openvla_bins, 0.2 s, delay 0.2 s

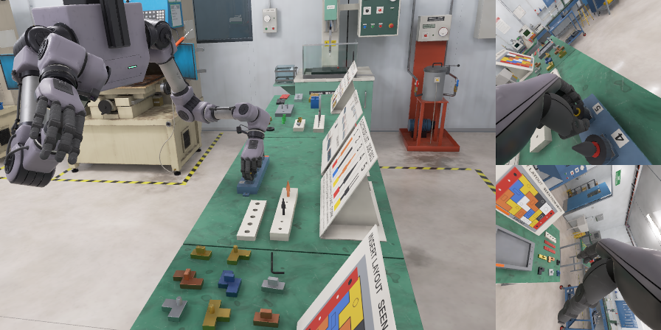R -336 -19 690, -23 96 -15, 68 5 -73, 96, tips 15 -12 123, 26 105 124, 5 106 125, -16 106 122, -40 102 103. L 6 37 1514, 6 92 38, 31 -38 87, 25, tips 18 -28 124, 22 -68 125, 5 -68 125, -12 -42 56, -28 -40 51. Base. Camera 666, -6 -92 -38

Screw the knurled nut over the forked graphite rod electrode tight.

128 128 128 128 128 128 255 128 128 128 128 128 128 128 128 128 128 128 128 128 128 128 128 129 128 123 52 97 75 128 129 128 128 127 129 128 127 128 128 128 128 128 128 128 128 128 128
